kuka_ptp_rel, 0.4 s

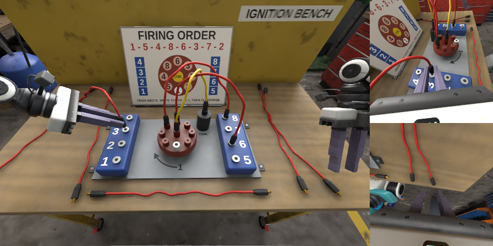R joints 105 60 -125 81 111 -109 15, 326 -446 83, -64 -1 -77, 2 -100 0, 38. L joints 107 75 -122 108 133 -41 -63, 468 216 115, 26 -70 -66, -94 -35 0, 17. Torso joints 375. Base. Head 0 50. Camera 147 0 490, 64 0 -77, 0 -100 0

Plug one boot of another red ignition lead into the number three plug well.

L: PTP_REL {A1 -1.96, A2 -0.38, A3 0.25, A4 -0.81, A5 1.06, A6 0.96, A7 -2.05}
L: GRIP(0.0)
